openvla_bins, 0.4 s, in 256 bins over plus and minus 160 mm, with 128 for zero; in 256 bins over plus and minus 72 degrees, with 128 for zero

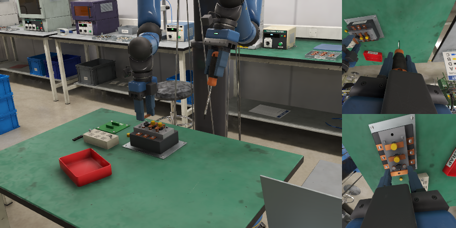R -86 1 1255, 5 93 36, -60 32 -74, 43. L 128 -125 1099, -21 97 9, 59 21 -78, 31. Base. Camera 560, -5 -93 -36

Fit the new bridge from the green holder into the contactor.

128 131 129 128 128 128 85 128 128 128 128 128 128 1 128 128 128
